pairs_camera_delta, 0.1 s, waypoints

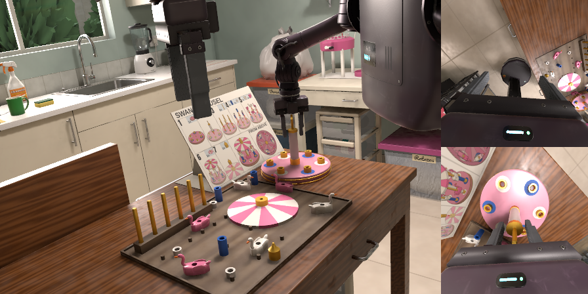R 246 -49 1473, 13 94 31, 99 -12 -4, 45. L -37 -62 550, 13 94 31, -26 -27 93, 110. Base. Camera 586, -13 -94 -31

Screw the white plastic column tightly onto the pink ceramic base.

R: position x=+0 y=-2 z=-1 rotation rx=-5.4 ry=-39.6 rz=-13.2 | L: position x=+0 y=+0 z=-1 rotation rx=+0.3 ry=+0.6 rz=+0.6 | base forward=+0 left=+0 turn_left=+0.0
